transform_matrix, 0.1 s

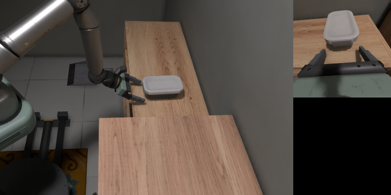R 595 -167 700, 69 -52 -50, -60 -80 0, 110. Base. Camera -122 -788 1662, 54 43 -73, 69 -72 8
matrix: 0.394 -0.604 0.693 0.595 -0.303 -0.797 -0.522 -0.167 0.868 -0.004 -0.497 0.700; gripper: 0.110
base: 0.000 0.000 0.000

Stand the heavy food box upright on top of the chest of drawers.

matrix: 0.395 -0.603 0.693 0.612 -0.303 -0.798 -0.522 -0.181 0.868 -0.004 -0.497 0.695
